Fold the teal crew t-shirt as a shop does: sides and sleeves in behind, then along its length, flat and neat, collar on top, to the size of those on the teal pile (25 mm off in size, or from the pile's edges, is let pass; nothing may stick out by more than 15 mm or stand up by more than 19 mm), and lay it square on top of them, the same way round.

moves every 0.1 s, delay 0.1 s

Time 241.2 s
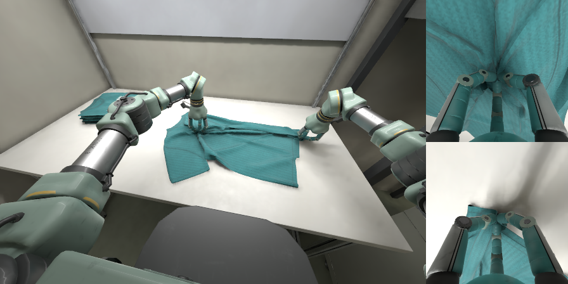C544 R614617380505595530462530412003t500490643i508503643m492504643e617562292 L484618394500600500506500600004t500511643i509496643m492496642e444557335

Rt500480504i518512504m482512504 Lt500519505i518488505m481488505
Rt500489502i512508503m487508503 Lt500511502i512492503m488492503
Rt500497500i505503501m495503501 Lt500503500i504497501m495497501
Rt500501500 Lt500499500m498499501
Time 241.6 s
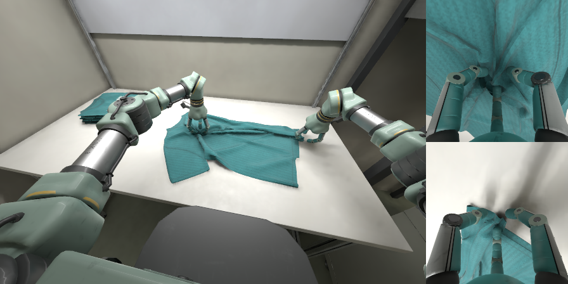C544 R614617380506595530462530412042t500471647i525515647m475515647e617562292 L484618394500600500506500600041t500529647i524486647m476486646e444557335

Ri499499500m501499500 Lt500499500
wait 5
R498498499
hold
hold
R499496498t500494500i506503500m495503500 L499497498t500505500i505498500m495498500
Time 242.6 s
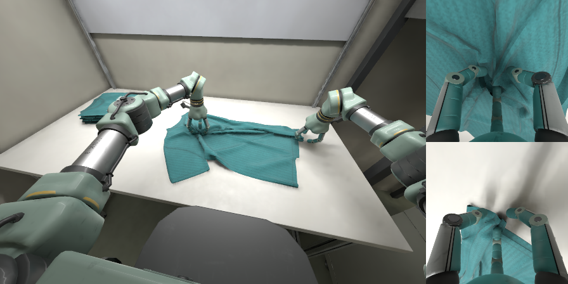C544 R614617380505595530462530412040t500472647i524514647m476514646e617562292 L484618394500600500506500600041t500528647i524486647m475485647e444557335

R499494498500501500500 L499494498500499500500m494497500
R499489497499501500500i505503500m495503500 L499490497500498500500m494497500
R498485497 L498485496500496500500i502499500m497498500
R496480495498501501500 L498481494500495500500m500500499
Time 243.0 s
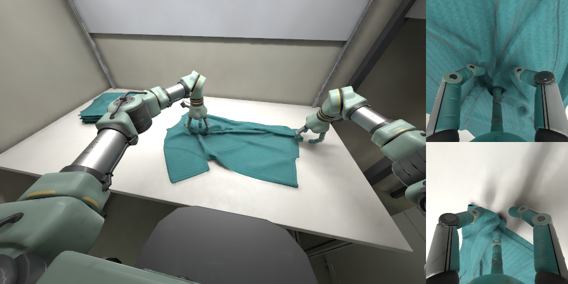C544 R614615380506595529462529412051t500466647i529517647m471517646e617560292 L484616393500600500505500600051t500533647i528484647m470483647e443556335

R494477492497501501500 L497477490500493500500m501501500
R491474486496501501500 L496474484500492500500
R488473481496501501500 L493472478500490500500m501500500
R484473475496501501500 L491472471500489500500m501500500
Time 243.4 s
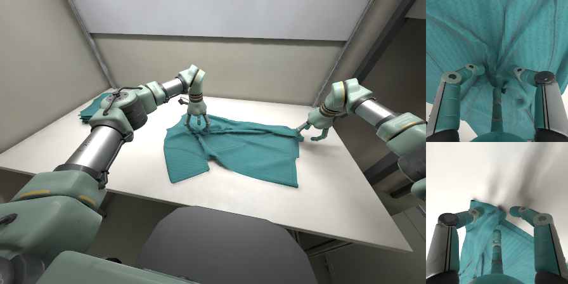C544 R611607376505597526460525412052t500466647i530517647m470517647e618555291 L483608389500600500495500600051t500533647i529484647m471483647e438552334

R481474470496502501500 L489475464500489500500
R478478465495502501500 L488478458500489500500e466498493
R475481462495502501500 L487482455500489500500
R473486459495501501500 L486486452499489500500
